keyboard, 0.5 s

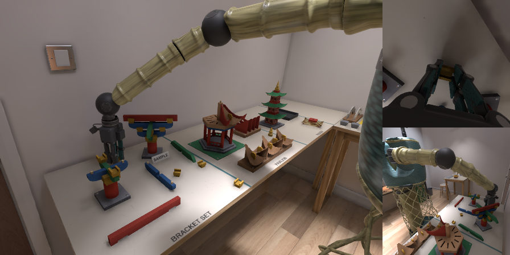R -305 457 752, 0 100 0, 29 0 96, 27. Camera 502, 1 38 92, 100 -3 0

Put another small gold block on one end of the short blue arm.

> d35 r82 s63 i1 e14 x4
